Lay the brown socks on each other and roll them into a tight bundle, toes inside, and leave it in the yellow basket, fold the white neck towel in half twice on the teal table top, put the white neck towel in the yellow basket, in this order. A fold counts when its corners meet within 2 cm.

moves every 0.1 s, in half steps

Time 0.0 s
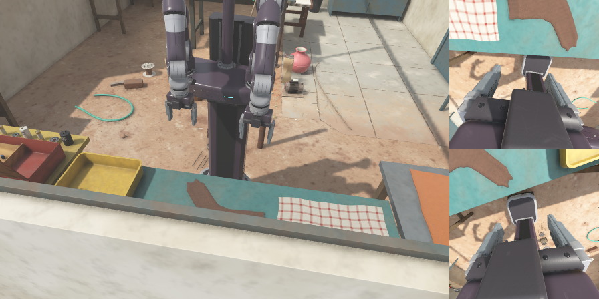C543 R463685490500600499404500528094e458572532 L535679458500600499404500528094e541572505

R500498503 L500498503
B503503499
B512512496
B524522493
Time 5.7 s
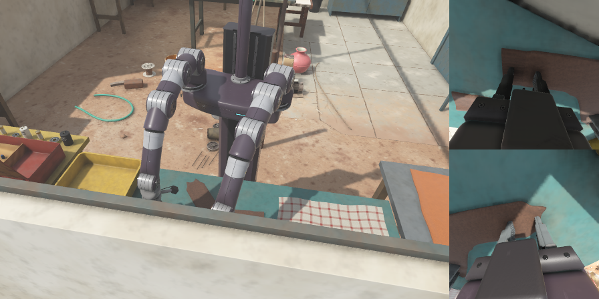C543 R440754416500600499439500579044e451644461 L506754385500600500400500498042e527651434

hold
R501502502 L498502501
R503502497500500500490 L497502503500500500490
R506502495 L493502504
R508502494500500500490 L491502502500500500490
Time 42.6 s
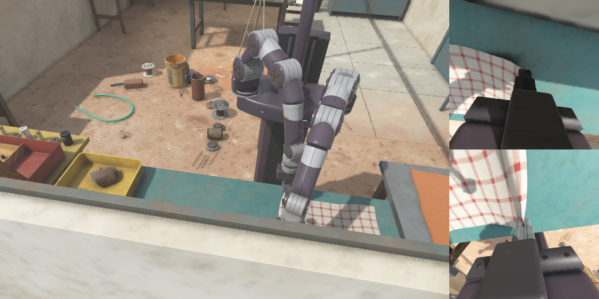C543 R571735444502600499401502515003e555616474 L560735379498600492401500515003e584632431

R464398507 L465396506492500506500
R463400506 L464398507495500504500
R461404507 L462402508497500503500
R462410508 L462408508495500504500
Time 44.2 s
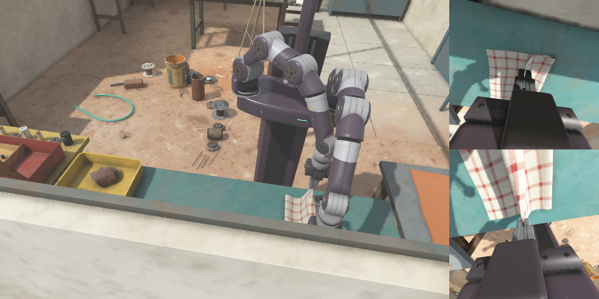C543 R597726440501600500401501515003e569616476 L587726375501600499401501515003e599624427

hold
R495498504
L497496503
hold
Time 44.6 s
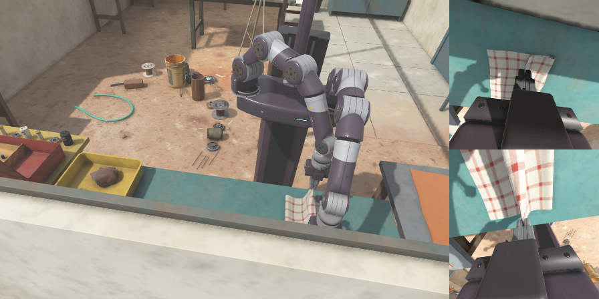C543 R597726440502600500401502516003e569616476 L587726375501600498401502515003e600624427

hold
R500498500
hold
hold
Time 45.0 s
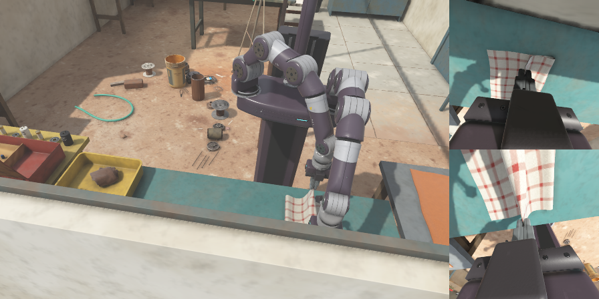C543 R597726440502600500401502516003e569616476 L587726375501600498401501515003e600624427

hold
hold
R533532501 L530530501500502500500
R565564502498502501500 L559564502501502502500
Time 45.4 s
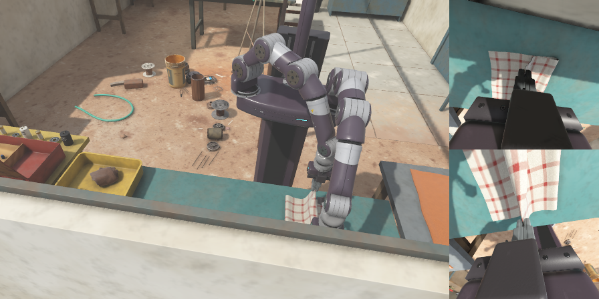C543 R602731440502600500401502516003e571619475 L591731375501600499401502516003e601625426

R581578502 L574578503503502503500
R579572501497502500500 L572574502501502502500
R572568504 L565568502
R565564505 L556560504
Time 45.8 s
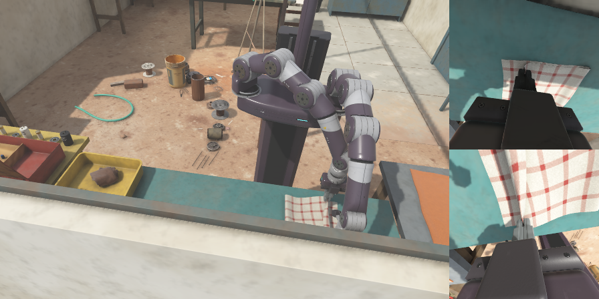C543 R618747440500600499401500517003e581639476 L606747374500600500401500517003e610638423

R551550504 L544546505
R537534503499500498513 L531532502500500500513
R520516502 L517516501
hold
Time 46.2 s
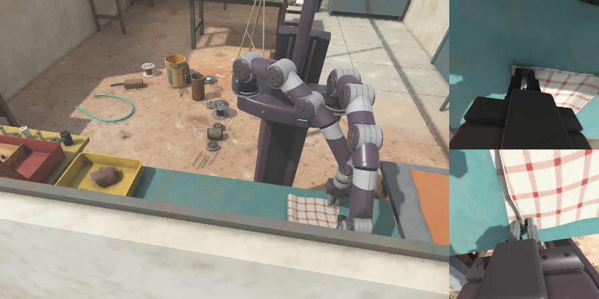C543 R625753440500600499401500517016e584652477 L612753375500600500401500517016e614645423

hold
R500494503 L498492501
R503470500 L501470502
R501448502500500497496 L501448502499500498494
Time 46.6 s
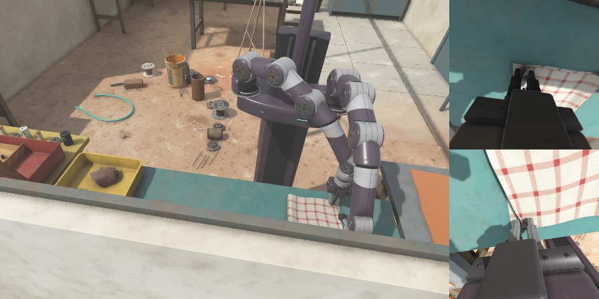C543 R625749439501600499401501517015e585650477 L612749374500600500401500517016e614643423

R485460505499500493500 L485460505498500494500
R468490509498500491500 L471488509498500488500
R471522506499500493500 L472522508
R485542505 L485542505
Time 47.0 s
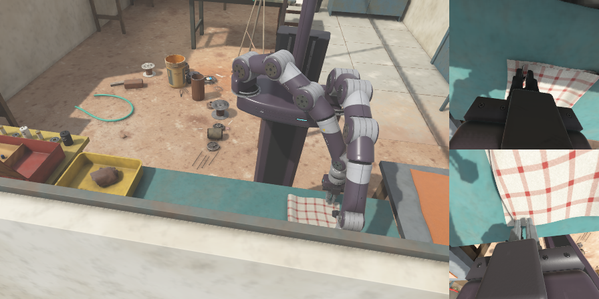C543 R620749440506600498402507517012e582642476 L608749376505600499402505517011e610640423

R497542503 L497542503
R501528502500500500512 L501528502500500500514
R507512502e498524504 L506510500
R508506503500500500523 L510504502500500500522
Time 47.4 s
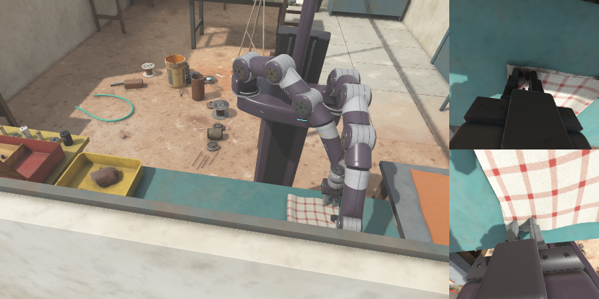C543 R622754440506600498402507517035e582649476 L608754375505600499402505517036e610646423

R510506502500500500500 L514504501500500500500
R511506501500500500513 L514504501500500500513
R514506501 L517504501
R511502501 L515498503
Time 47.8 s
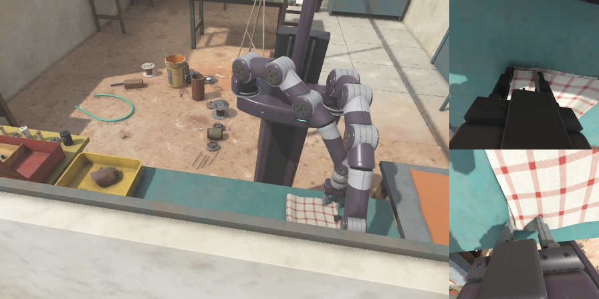C543 R624754440505600499402505517050e583651477 L611754375504600499402504517050e612646423

R508476501 L510472502
R504450502 L504448502
R500454503 L500454503
L498478504
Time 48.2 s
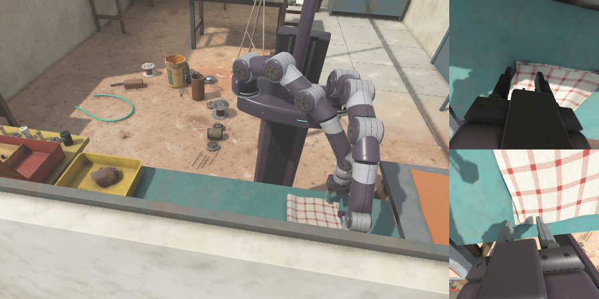C543 R625747440506600498402506517050e583645477 L612747375505600499402505517050e613639423

hold
hold
hold
hold
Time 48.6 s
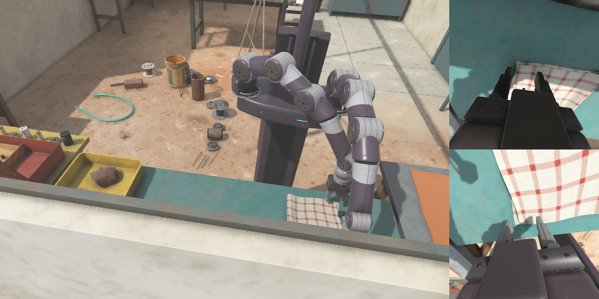C543 R625747439506600498402506517050e583644477 L612747374505600499402505517050e613639423

R498496504
R497496505
hold
hold
hold
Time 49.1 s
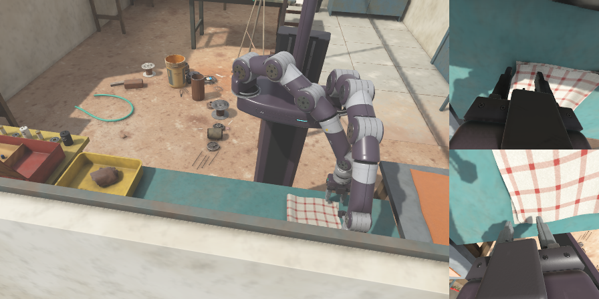C543 R625747440506600498402506517050e583644477 L612746374505600499402505517050e613639423

R450478490498480501495 L485478510500524500495
R401460479498460501491 L472460519501548502491
R377458476498452501500 L458456525503556500500
R373466477500452503495 L451466529503556500495
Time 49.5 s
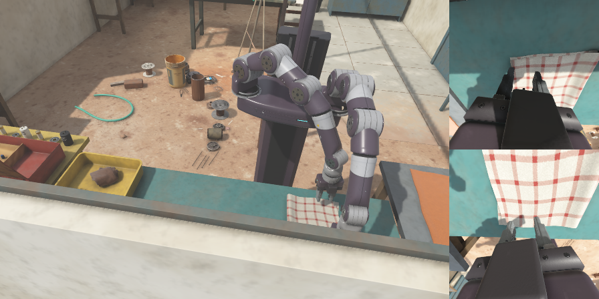C543 R609741436506600498400506494041e574633474 L607741377504600499410505543041e610631424

R371472476501452504500 L449474530501558502500
R371478476501450504495 L449482533501558502495
R373482474500450503500 L448486534503556500500
R370486474498452504495 L445488534504556502495
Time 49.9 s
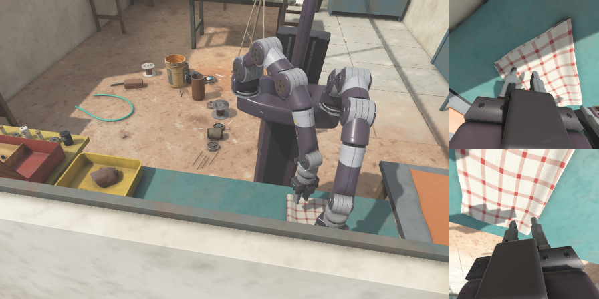C543 R582736430505600500409505459031e559624469 L596736384503600498436504577031e603625427

R367490474498452504500 L445492534504556502500
R370494474498452504496 L446494533501556502496
R370496474498450504500 L446496533501556502500
R370498474498450504495 L446496533503556503495
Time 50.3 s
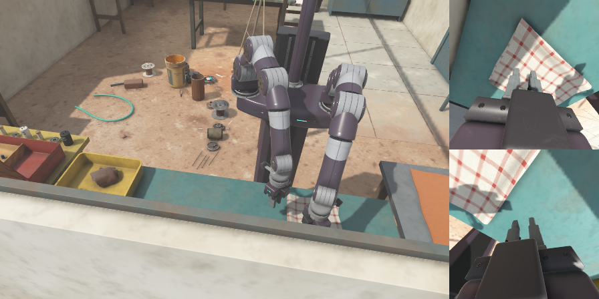C543 R554735424503600500429502429022e543622464 L584735390502600498474502596022e596622431

R370500474498452504500 L448498534504556502500
R370502474498452504495 L446500533503556500495
R372504473498452504500 L446500533501556502500
R377504473498454504500 L449500530503552503500
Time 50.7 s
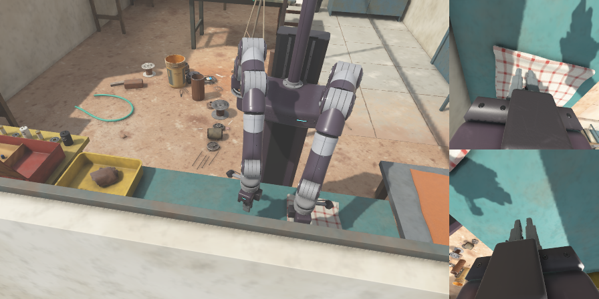C543 R527735417502600500458501409012e527624461 L573736397501600499515501599012e589621434

R422502485500470503500 L470500520501532502500
L489500509501512502500
R498498501
hold
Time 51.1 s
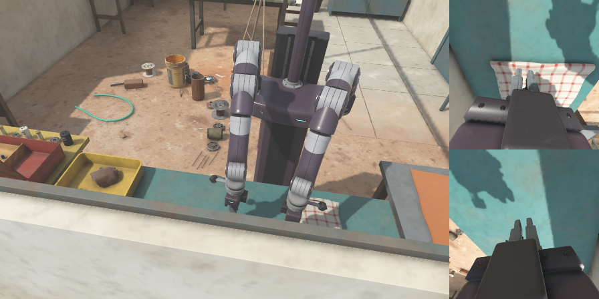C543 R517736415501600500471501404012e522625460 L569736399500600500530500595012e586621435

hold
hold
hold
R501500502
